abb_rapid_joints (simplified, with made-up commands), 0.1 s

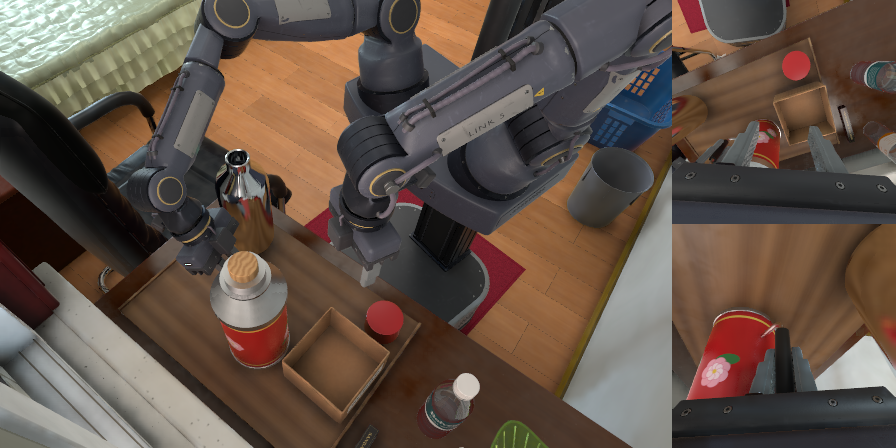R joints 5 77 36 53 -27 73 -98, 568 13 111, -29 44 -85, -84 -54 0, 17. L joints -15 23 -6 99 -20 63 7, 456 187 280, 0 0 -100, 20 98 0, 57. Torso joints 551. Base. Camera 724 427 889, -38 -42 -82, -78 62 5
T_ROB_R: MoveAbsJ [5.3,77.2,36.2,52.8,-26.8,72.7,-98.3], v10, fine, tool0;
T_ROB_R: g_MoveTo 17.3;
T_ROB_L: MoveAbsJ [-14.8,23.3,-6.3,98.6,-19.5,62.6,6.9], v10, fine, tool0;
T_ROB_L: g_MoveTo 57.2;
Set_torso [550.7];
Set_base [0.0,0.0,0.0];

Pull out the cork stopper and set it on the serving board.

T_ROB_R: MoveAbsJ [5.3,77.2,36.2,52.7,-26.8,72.7,-98.3], v10, fine, tool0;
T_ROB_R: g_MoveTo 7.4;
T_ROB_L: MoveAbsJ [-15.3,29.9,-3.3,86.1,-19.1,69.5,-1.1], v500, fine, tool0;
